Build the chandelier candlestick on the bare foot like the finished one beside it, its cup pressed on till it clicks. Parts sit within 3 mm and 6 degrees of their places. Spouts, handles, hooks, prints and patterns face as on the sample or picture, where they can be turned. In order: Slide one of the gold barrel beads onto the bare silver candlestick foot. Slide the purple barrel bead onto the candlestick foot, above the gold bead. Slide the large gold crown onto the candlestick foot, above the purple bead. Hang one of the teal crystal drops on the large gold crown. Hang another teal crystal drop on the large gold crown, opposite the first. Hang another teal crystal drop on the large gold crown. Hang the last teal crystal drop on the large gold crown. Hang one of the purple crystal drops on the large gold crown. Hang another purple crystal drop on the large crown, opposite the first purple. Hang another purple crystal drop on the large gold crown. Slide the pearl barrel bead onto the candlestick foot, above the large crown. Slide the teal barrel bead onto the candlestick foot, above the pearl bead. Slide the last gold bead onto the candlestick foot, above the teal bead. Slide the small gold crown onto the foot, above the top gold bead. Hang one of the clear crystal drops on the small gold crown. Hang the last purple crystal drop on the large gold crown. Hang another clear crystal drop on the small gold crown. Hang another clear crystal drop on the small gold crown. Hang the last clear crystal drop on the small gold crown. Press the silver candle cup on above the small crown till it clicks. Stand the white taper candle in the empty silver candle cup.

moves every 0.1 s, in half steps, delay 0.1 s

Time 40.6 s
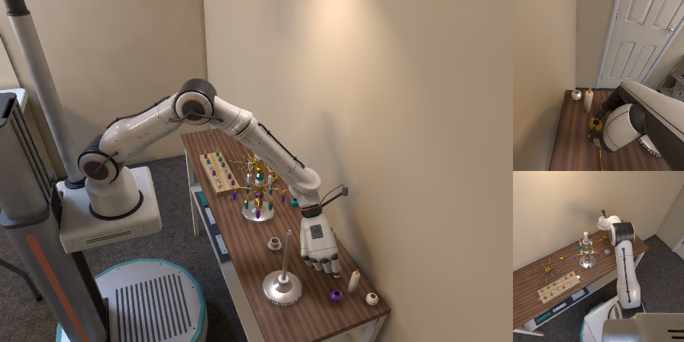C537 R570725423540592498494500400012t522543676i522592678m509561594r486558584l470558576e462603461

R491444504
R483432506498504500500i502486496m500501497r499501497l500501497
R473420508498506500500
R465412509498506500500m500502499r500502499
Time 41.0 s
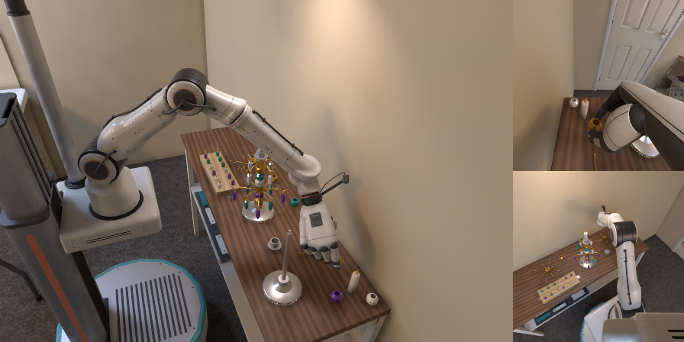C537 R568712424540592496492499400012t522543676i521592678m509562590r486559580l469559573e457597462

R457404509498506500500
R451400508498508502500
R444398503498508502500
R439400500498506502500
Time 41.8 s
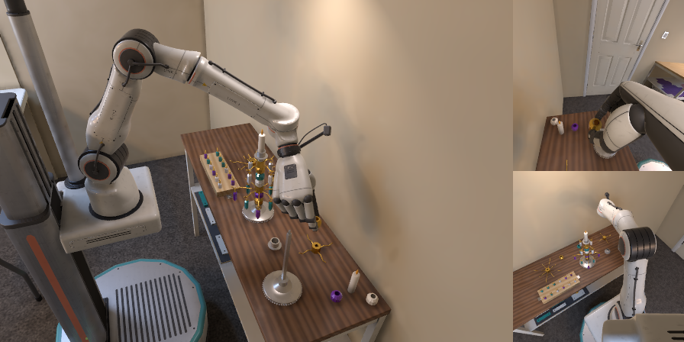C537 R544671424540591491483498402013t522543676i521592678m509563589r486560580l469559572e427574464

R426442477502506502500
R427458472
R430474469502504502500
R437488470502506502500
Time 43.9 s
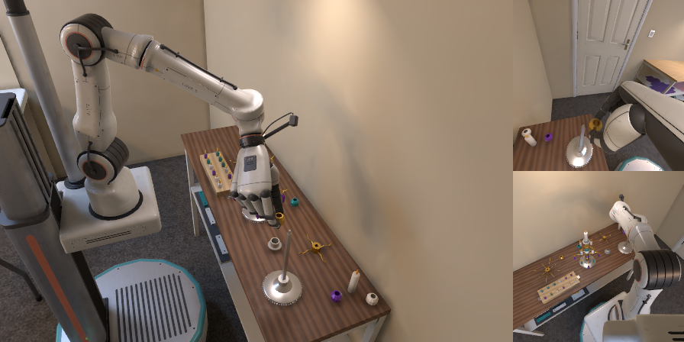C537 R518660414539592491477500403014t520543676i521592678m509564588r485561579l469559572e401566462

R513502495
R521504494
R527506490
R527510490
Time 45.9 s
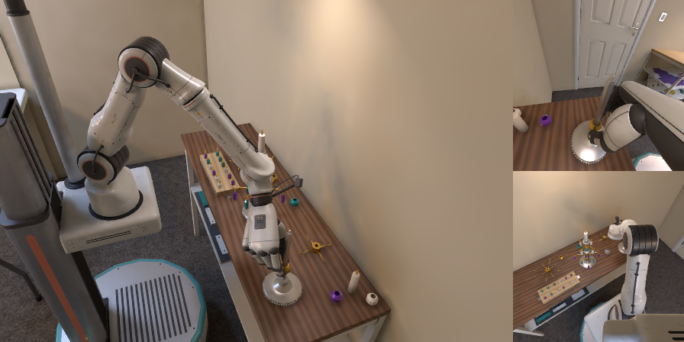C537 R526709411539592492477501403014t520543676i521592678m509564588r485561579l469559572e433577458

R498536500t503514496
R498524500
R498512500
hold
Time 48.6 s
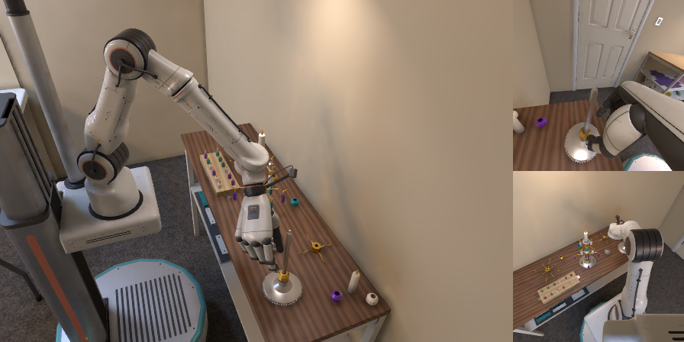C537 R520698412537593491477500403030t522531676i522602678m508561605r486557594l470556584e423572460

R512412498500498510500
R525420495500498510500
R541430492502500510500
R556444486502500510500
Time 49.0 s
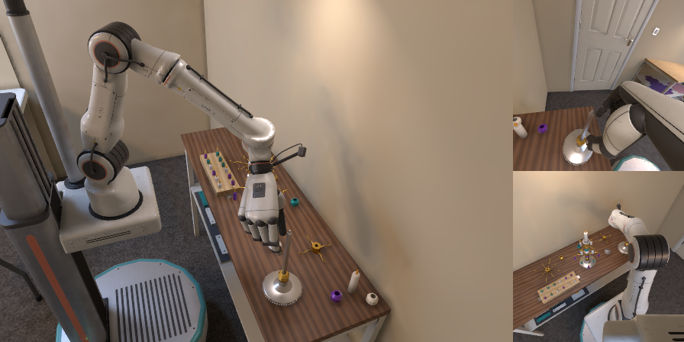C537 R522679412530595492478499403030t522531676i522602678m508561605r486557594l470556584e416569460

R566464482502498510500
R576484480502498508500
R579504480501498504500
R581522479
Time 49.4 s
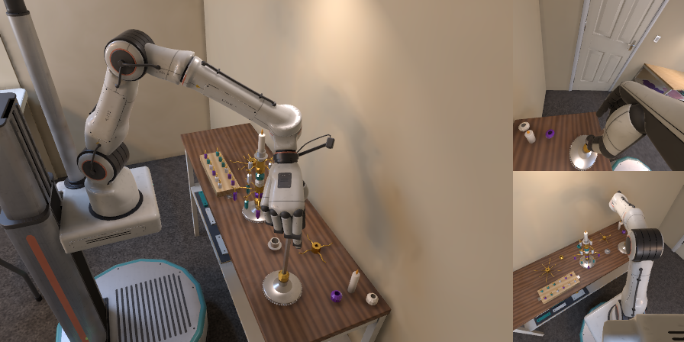C537 R536671409523597494478499402030t522531676i522602678m508561605r486557594l470556584e427574459

R576540480
R572556481
R562572485501500494500
R552584487500500490500
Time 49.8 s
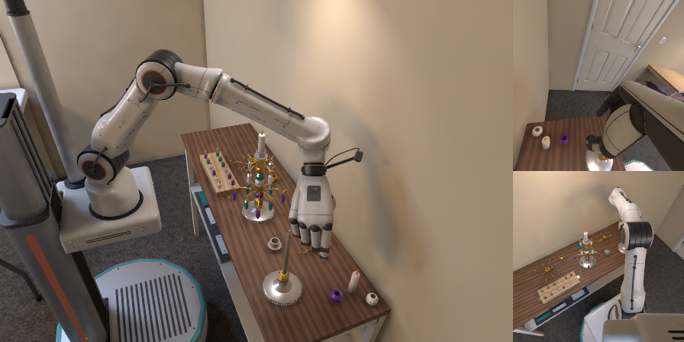C537 R553679405521598494479499402030t522531676i522602678m508561605r486557594l470556584e444585455

R541592492497500486500
R530596496497500484500
R520594500497502484500
R513588501497502484500
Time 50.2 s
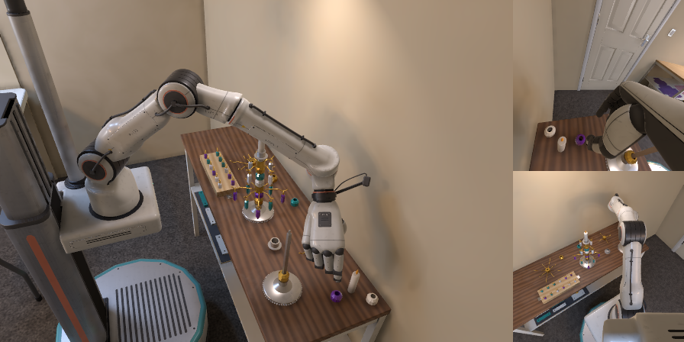C537 R563699402528596494479500402030t522531676i522602678m508561605r486557594l470556584e455595454

R507580505497502486500
R503564504498502488500
R499544504498500490500
R496524503499500494500
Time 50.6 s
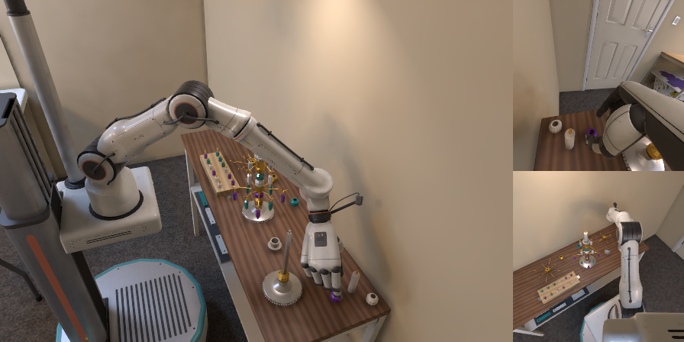C537 R566716402536593491477500403030t522531676i522602678m508561605r486557594l470556584e460602453

R498508502499500496500
hold
hold
hold
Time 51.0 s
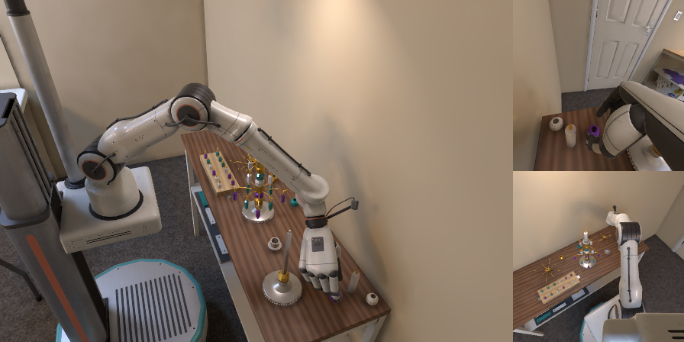C537 R567720403539592491477500403030t522531676i522602678m508561605r486557594l470556584e461603453

hold
hold
R496496501
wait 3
R498500500
R498506500
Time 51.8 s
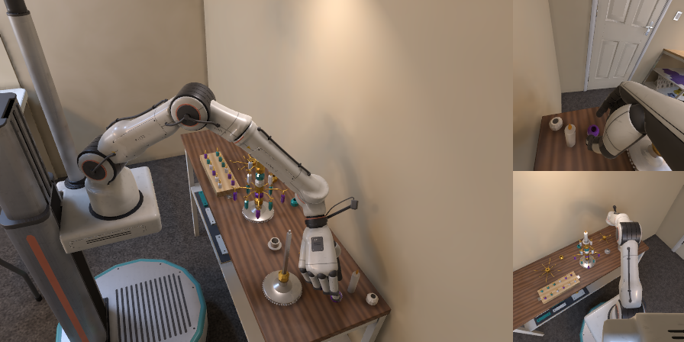C537 R566719403539592491477500403030t522531676i522602678m508561605r486557594l470556584e461603454

R498520500
R498532500
R498536500
R498530500
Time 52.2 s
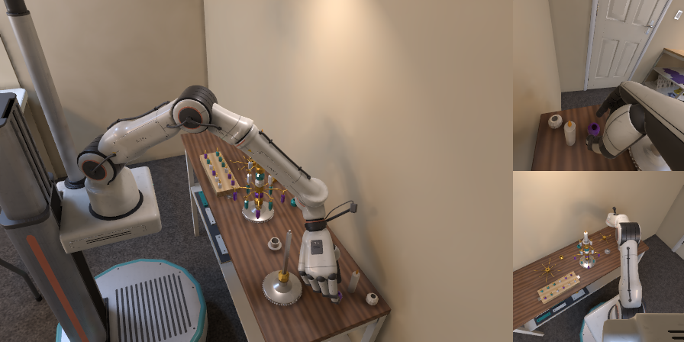C537 R566724403539592491477500403030t522531676i522602678m508561605r486557594l470556584e462606453

R496522501
R498510500
hold
hold
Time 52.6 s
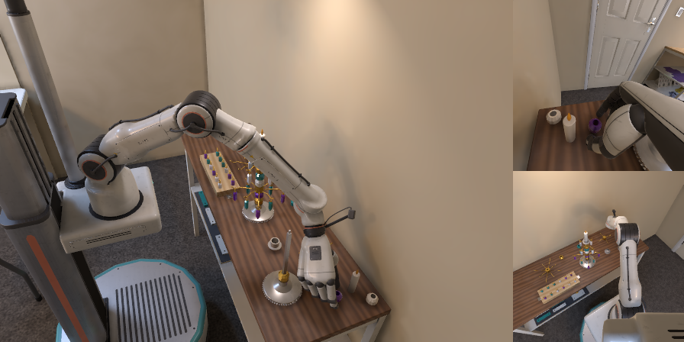C537 R567729403539592491477500403030t522531676i522602678m508561605r486557594l470556584e464608453

hold
Rt500504500i500497500
hold
Rt500504500
Rt500503500i500497500
Rt499503500i499497500
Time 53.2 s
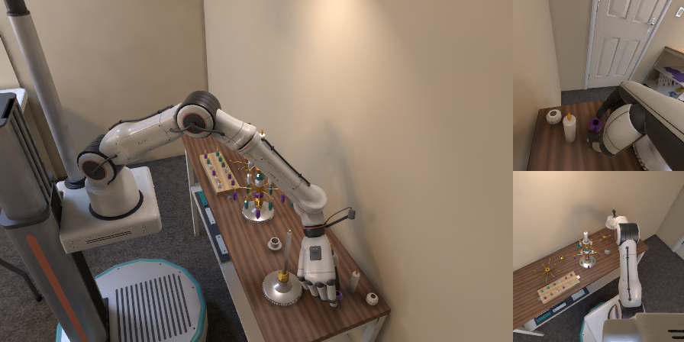C537 R567729403539592491477500403024t522535676i522600678m508561605r486557594l470556584e464608453

Rt499503500i499497500
Rt500503500i500496500
Rt500503500i500496500
Rt500503500i500496500m500501501
Rt500503500i500496500
Rt500503500i500496500
Rt500503500i500495500
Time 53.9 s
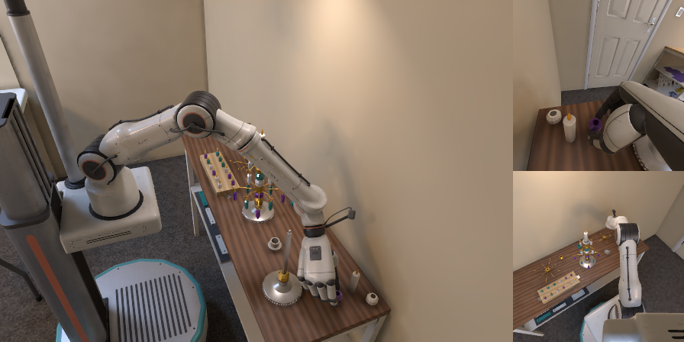C537 R567729403539592491477500403016t521541676i522595678m509562605r486557594l470556584e464608453

Rt500501500i500498500
Rt500506498i500493498m500500497r500500497l500500498
Rt501511497i501489497m500499495r500500496l501500496
Rt501512497i501488497r500500496
Rt501513497i502488497m500500495r500500496l501501496
R498494500t501513497m500500495r500500496l501501496
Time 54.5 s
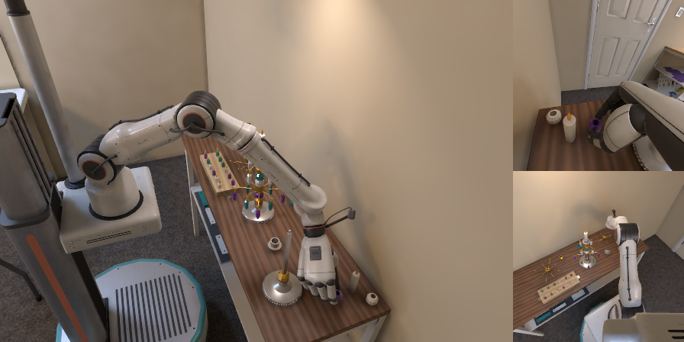C537 R567729403539592491477500403013t522542676i522592678m509561601r486557590l470556581e464608453

R498486500t501514497i502487497r500500496
R498480500m500500496r500501496l500501497
R498472500m500500496r500501496l500501497
R498464500i501486496m500500496r499501496l500501497
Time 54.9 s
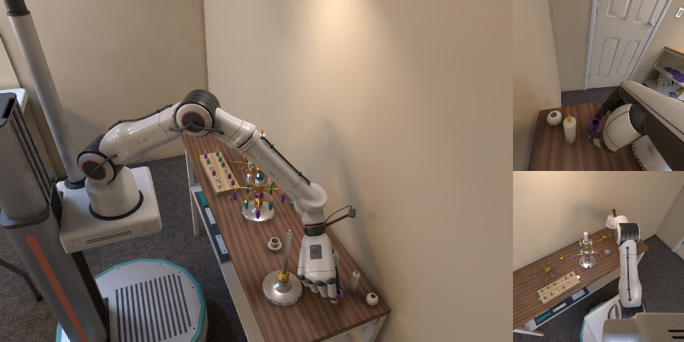C537 R566727403539592491477500403013t522543676i522592678m509561596r486557586l470557577e464607453

R498454500m500500496r499501496l500501497
R498446500500500502500
R500430500501500504500t501514496m500502498r500502498l500501498
R498420500502500508500
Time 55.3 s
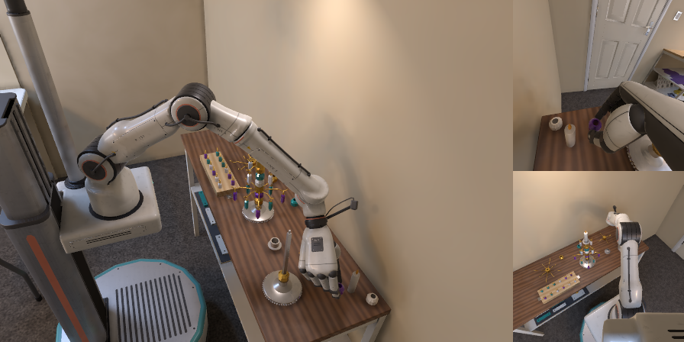C537 R566718403539592491477500403013t522543676i521592678m509562591r486558581l469559573e460602454

R494410499502498508500
R486406501502498508500m500501499r499502499
R478400504501500506500
R469402508503500505500
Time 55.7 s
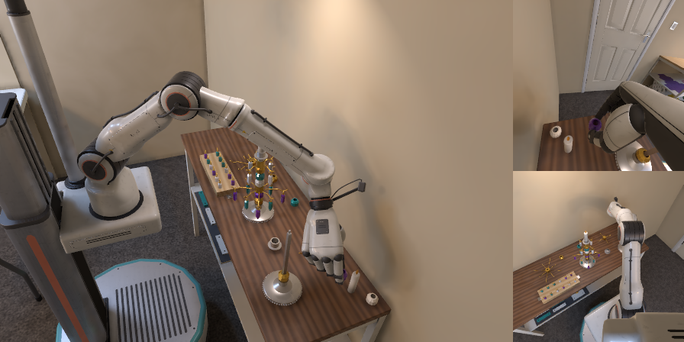C537 R565700403534594492478500402014t522543676i521592678m509564590r486560580l469559572e454595454

R457404511
R446408513
R436412517
R430418518498500498500
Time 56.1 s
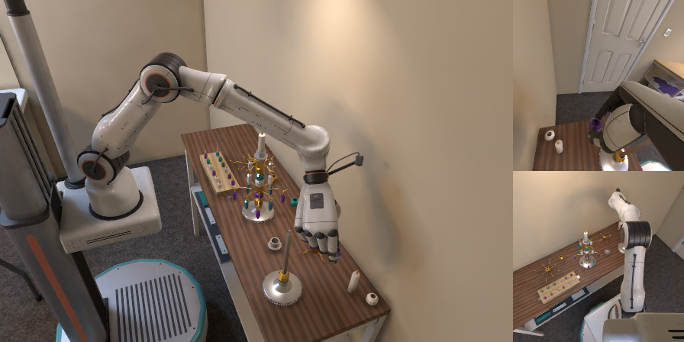C537 R556679405532595494478501402014t522543676i521592678m509564589r485561579l469559572e442583456

R424426520
R420436519500502498500
R422448518499502496500
R422460518499500496500
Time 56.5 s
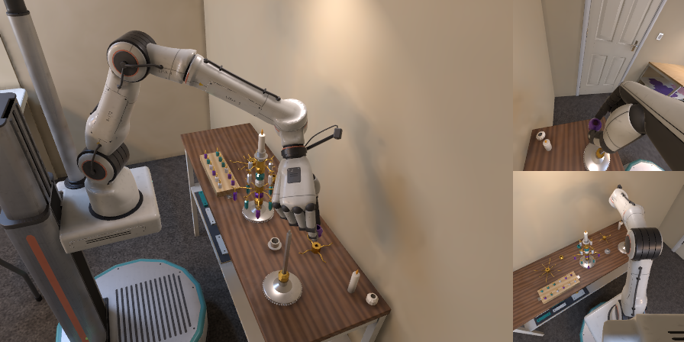C537 R541663409534594492478500403014t522543676i521592678m509564589r485561579l469559572e424572459

R426476515499500496500
R431490514499502496500
R443504512
R457512509500502500500
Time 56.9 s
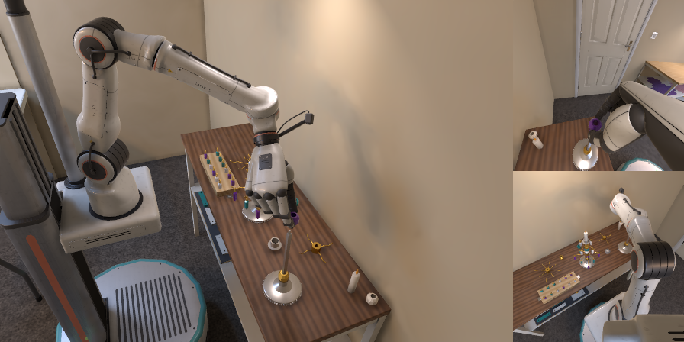C537 R525657412538592491477500403014t522543676i521592678m509564589r485561579l469559572e407567462

R470514504500502500500
R482508502t500514496
R490504500500500500500
hold
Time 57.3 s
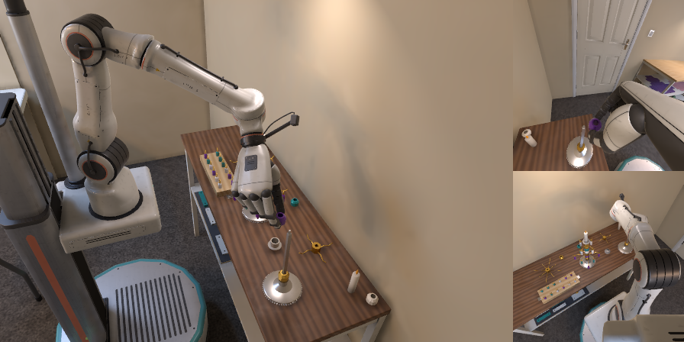C537 R518659413539592491476500403014t522543676i521592678m509564589r485561579l469559572e401566462

hold
hold
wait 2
R500500500
hold
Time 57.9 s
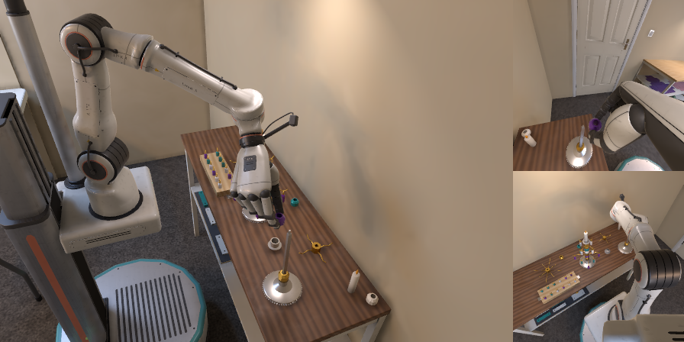C537 R518660413539592491477500403014t521543676i521592678m509564589r485561579l469559572e400566462

R500500500
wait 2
R502498500
R506500499
R513502495
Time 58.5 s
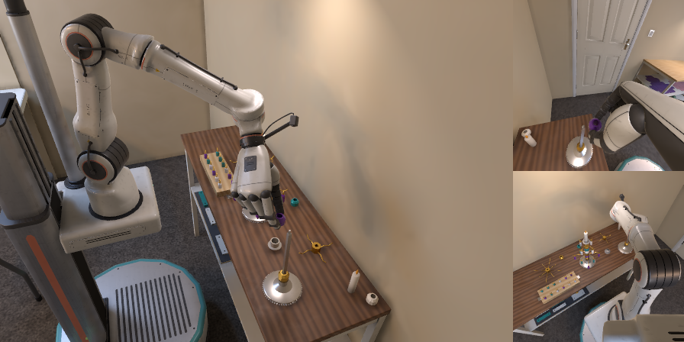C537 R518660413539592491477500403014t521543676i521592678m509564589r485561579l469559572e401566462

R521504494502500500500
R527506492
R527510492502500500500
R517514494
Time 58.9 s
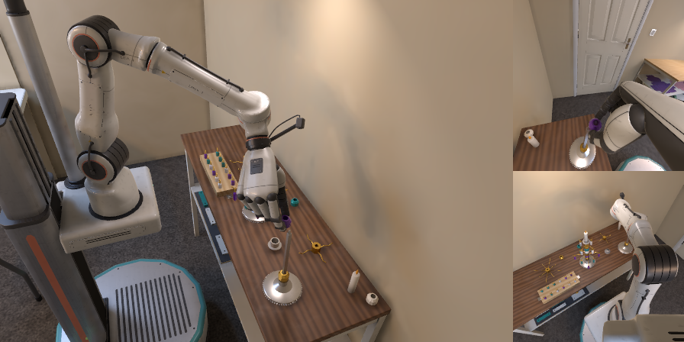C537 R523661412539592492476501403014t521543676i521592678m509564589r485561579l469559572e406567462

R507520496
R502528500500500500500
R500536500
R498546500
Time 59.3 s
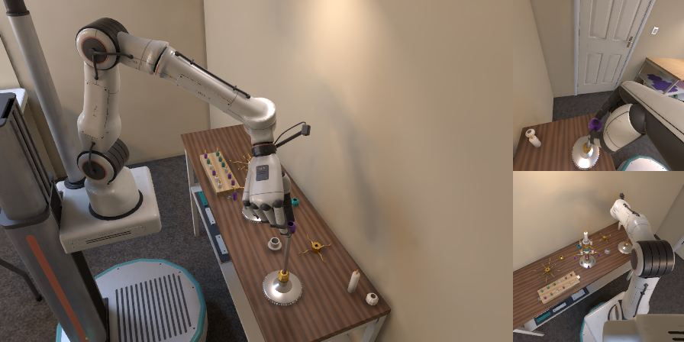C537 R526666411538592492476502403014t521543676i521592678m509564589r485561579l469559572e410568461

R498556500
R498568500
R498576500
R498576500
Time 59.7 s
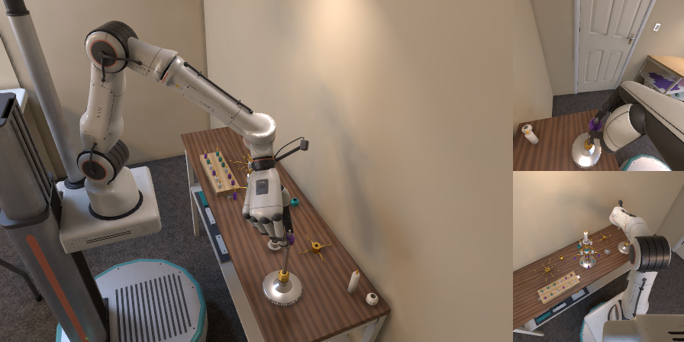C537 R526678411538592492476502403014t521543676i521592678m509564589r485561579l469559572e416569460

R498576500
R498576500
R498574500
R498564500
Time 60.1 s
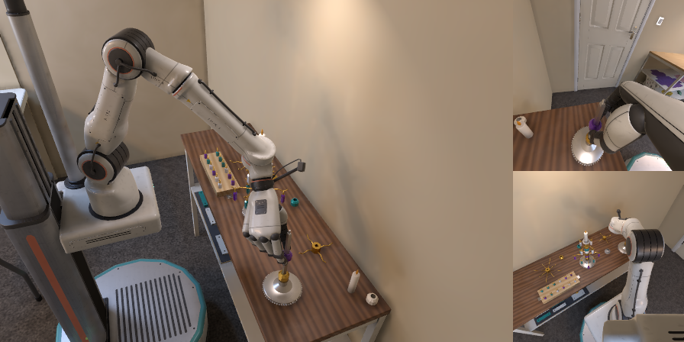C537 R526696411538592492477502403014t521543676i521592678m509564589r485561579l469559572e425573459

R496554501
R496538501
R498524500
R498512500
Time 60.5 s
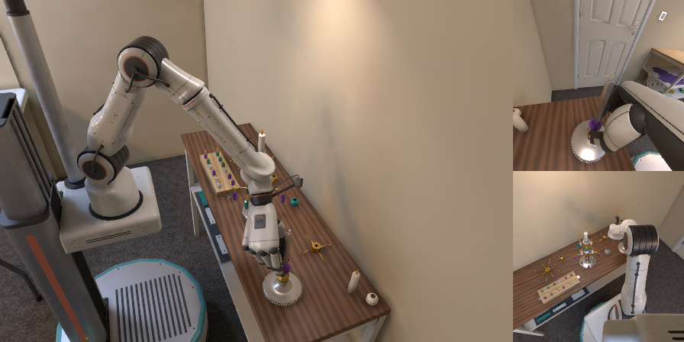C537 R526708411538592492477502403014t521543676i521592678m509564589r485561579l469559572e433577458

hold
R498502500
hold
hold
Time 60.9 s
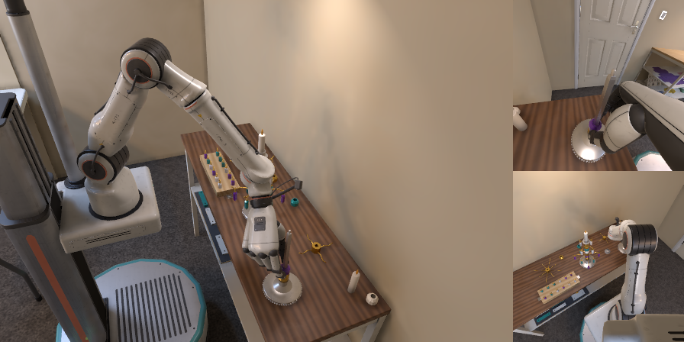C537 R526709411539592492477502403014t521542676i522592678m509564589r485561579l469559572e434577458

Rt501510497i502490497
Rt500504499i501496499
Rt500499500i500501500
Rt500499500
Rt500498500i500502500
Rt500498500i500502500
Rt500493500i500506500m500499502r500499502l500499502
Rm500499508
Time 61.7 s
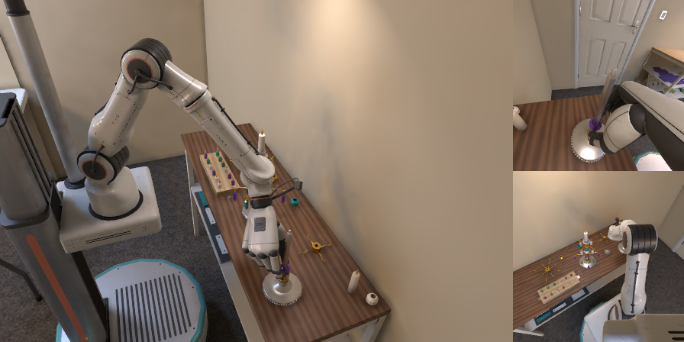C537 R526710411538592492477502403018t521540676i522595678m509564589r485561579l469559572e434578458

Ri500503500m500497511r500497508l500499506
Rt501498500m500498511r500498505l502496506
Rm500500503r501496506l501498508
R498494500m500500503r501497505
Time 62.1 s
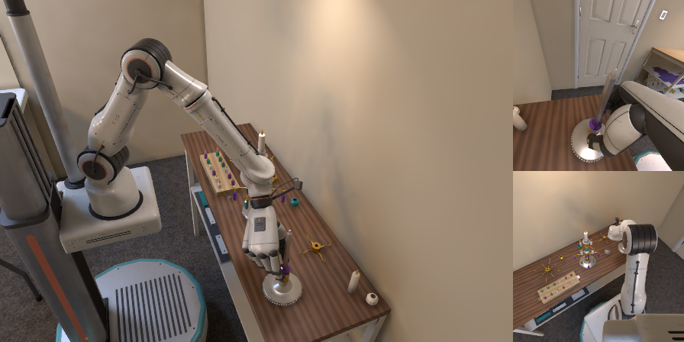C537 R526710411538592492477502403025t521534676i521600678m509561600r486558586l469557577e434578458

R496492501m500500503r500498504l500501504
R492486502m500500503r500500503l501500503
R490480502m500501503r500501502
R488470502r500501502
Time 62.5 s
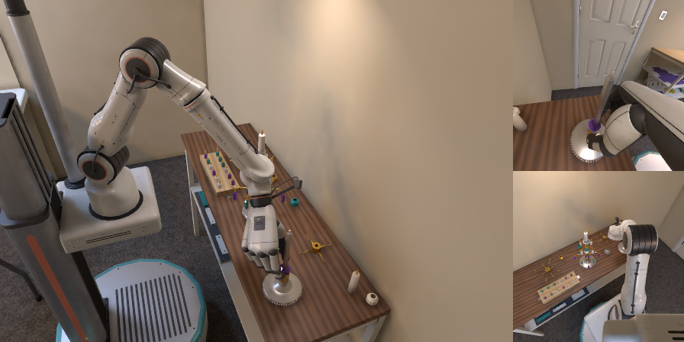C537 R525708411538592492476502403026t521534676i522600678m509561603r486555591l469556583e433577458

R484462503
R476462513r499501502
R468464525
R461466539r500501501
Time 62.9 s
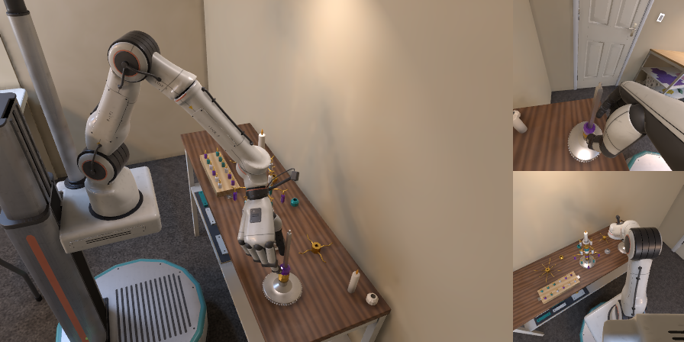C537 R522701413539592492476502403026t521534676i522600678m509562605r486556593l470556585e426573459

R453470550
R448478566502498498500
R444482577
R442486584
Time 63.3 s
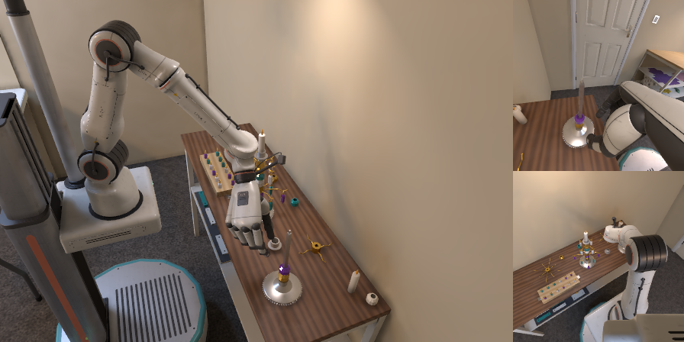C537 R513695424540591493477502403026t521534676i522600678m509562605r486557594l470556585e414569463

R441490592500500500500
R441494600500498498500
R442496604
R446500605502500500500
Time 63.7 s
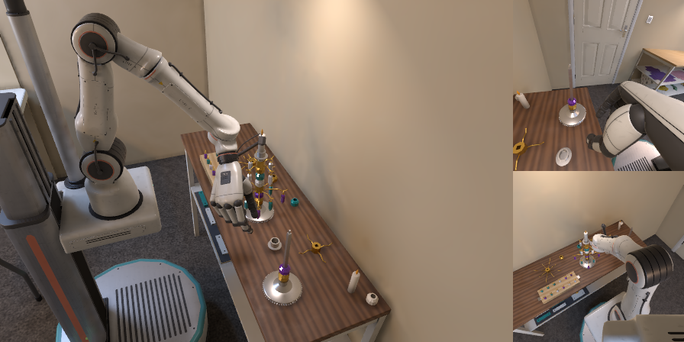C537 R500692444542591491477501403026t521534676i522600678m509562605r486557594l470556585e403566467

R453502610502500500500
R460504614
R469504615502500500500
R479506615500502500500
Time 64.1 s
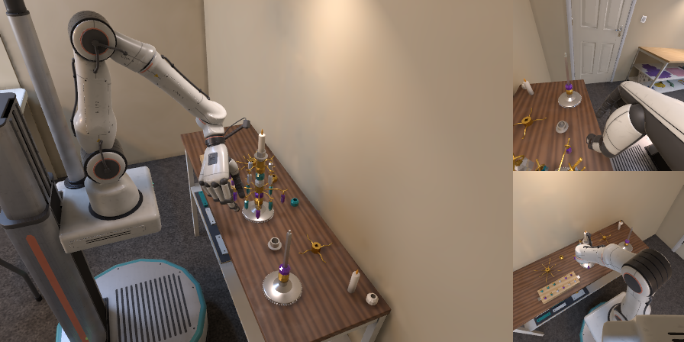C537 R489692467543590491477501403026t521534676i522600678m509562605r486557594l470556585e400566470

R489508617500504500500
R500512618502506502500
R506514619502506502500
R513518622502508500500
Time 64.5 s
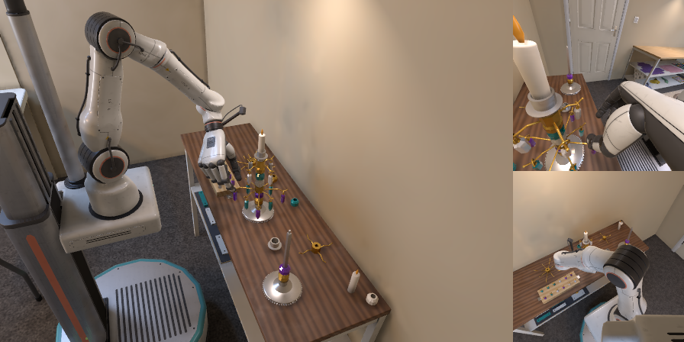C537 R486694492544589487473500404026t521534676i522600678m509562605r486557594l470556585e408569482

R517522621502510500500
R520528618502510500500
R520532616502510500500
R522536616502510500500
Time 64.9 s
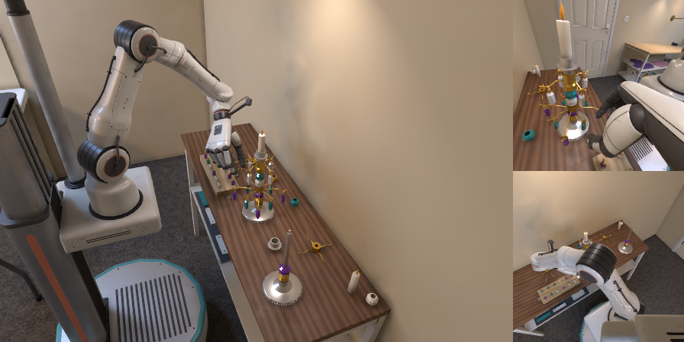C537 R489698518543589483465499406026t521534676i522600678m509562605r486557594l470556585e419579500

R521540614504510497500
R523542610504512497500
R524542605504512497500
R525540599504510497500
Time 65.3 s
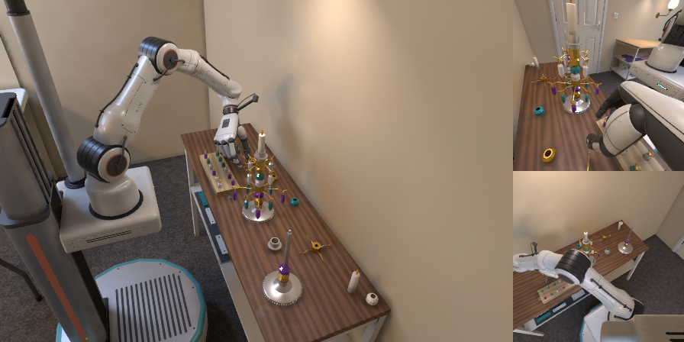C537 R493706543541589479456499410026t521534676i522600678m509562605r486557594l470556585e427596518

R521538590504508497500
R519536582504508497500
R519532574504506499500
R516526558504504499500
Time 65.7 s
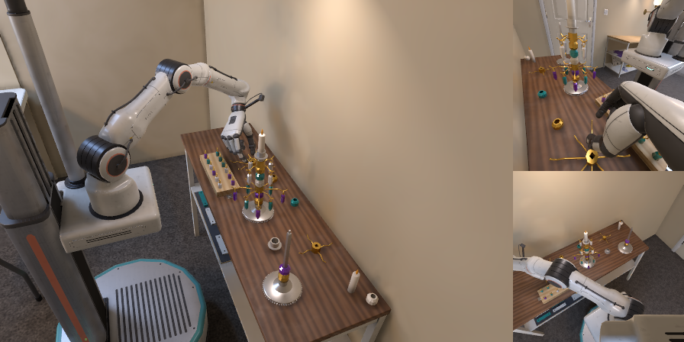C537 R498714563540588475449499414026t521533676i522600678m509562605r486557594l470556585e433618531

R511520543504504497500
R508514527
R505508513
hold
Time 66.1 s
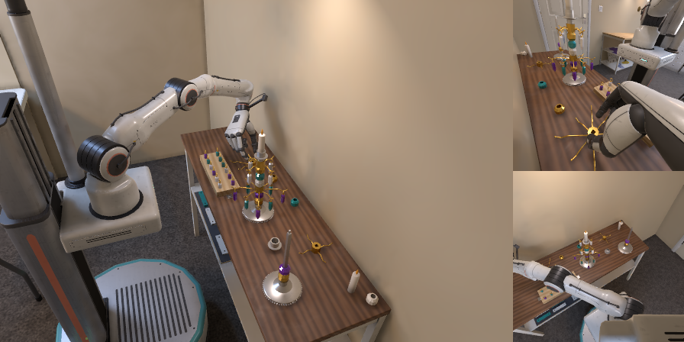C537 R500719573539588474445500416026t521533676i522600678m509562605r486557594l470556585e435634536

hold
hold
hold
hold
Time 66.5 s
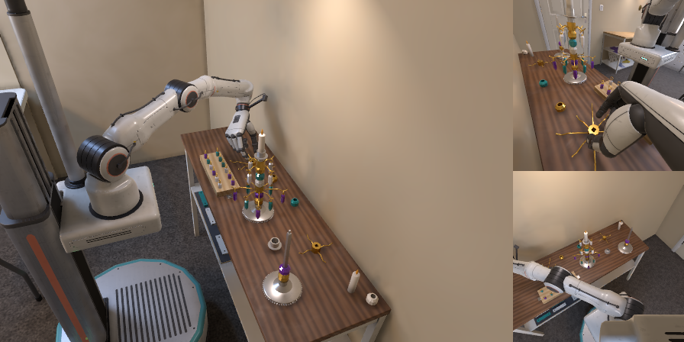C537 R500719574540588475446501416026t521533676i522600678m509562605r486557594l470556585e435635537

hold
R501496496
hold
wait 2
R500502498
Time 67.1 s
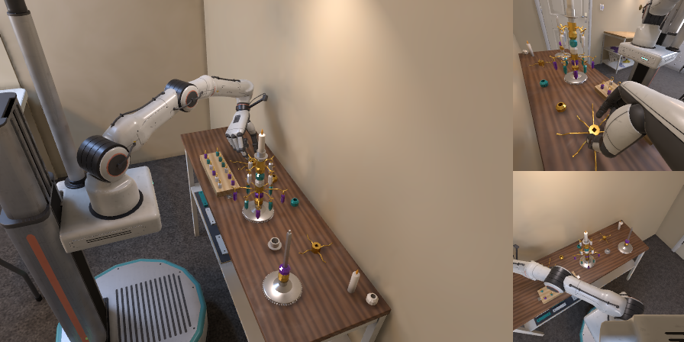C537 R501719574540588475446501416026t521533676i522600678m509562605r486557594l470556585e436635536

R499508496
R499520494
R499530494
R499536496
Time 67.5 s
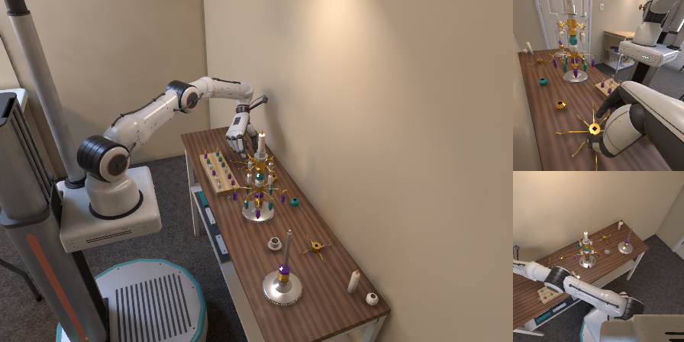C537 R501722573540588475446501416026t521533676i522600678m509562605r486557594l470556585e436636537

R499532496500500500500
R499520496
R500510498
hold
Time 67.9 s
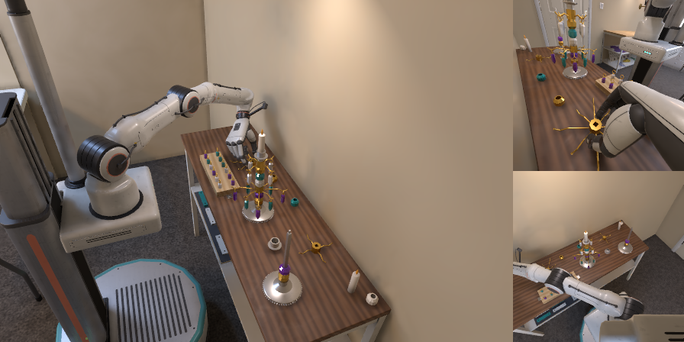C537 R501729573540588475446500416026t521533676i522600678m509562605r486557594l470556585e436641537

hold
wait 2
Rt500502500i500498500
Rt500504500i500496500
hold
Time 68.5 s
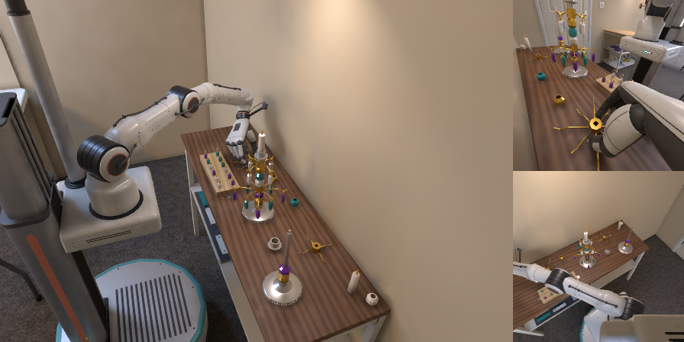C537 R501729573540588475446501416025t522534676i522599678m509562605r486557594l470556585e436641537

Rt500503500i500496500
R499498496t500503500i500496500
Ri500496500
Rt500503500i500496500
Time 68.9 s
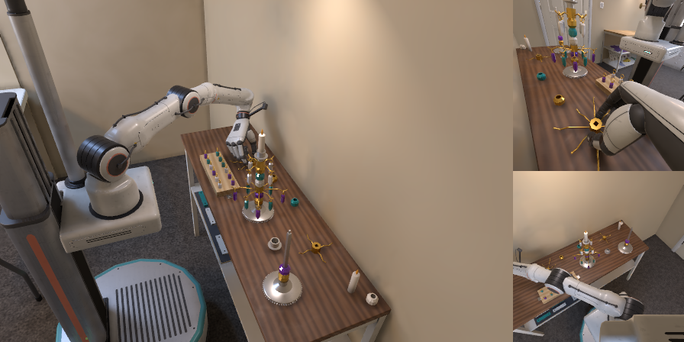C537 R501729573540588475446501416018t522538676i522594678m509562605r486557594l470556585e436641537

Rt500503500i500496500
Rt500503500i500495500
Rt500503500i500495500
Rt500499500i500499500
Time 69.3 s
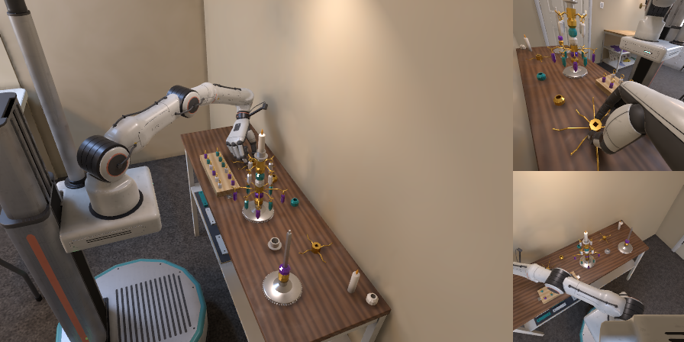C537 R501729573540588475446501416014t522541676i522590678m509562605r486557594l470556585e436641537

Rt500508498i501492497m500500499r500500498l500500499
Rt501518495i502483494m500500495r500500496l500500496
Rt502525493i504477492r500500496l501500496
Rt502524493m500500495r500500496l501501496
R500494498t502524493m500500496r500500496l501501496
